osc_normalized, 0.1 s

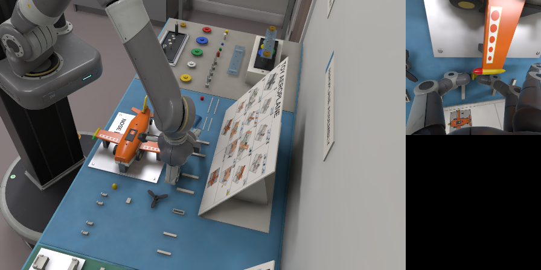R 564 97 10, -9 17 -98, -47 86 19, 12, tips 0 -19 158, 30 122 160, 0 17 160, -30 125 157. Base. Camera 1006 -385 887, -40 53 -75, 75 66 7

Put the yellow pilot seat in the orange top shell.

[0.000, 0.000, 0.000, 0.000, 0.000, 0.000, 0.90, 0.000, 0.024, 0.000, 0.000, -0.008, 0.008, 0.000, -0.031, 0.005, 0.000, 0.000, 0.000, 0.000, 0.000, 0.000]
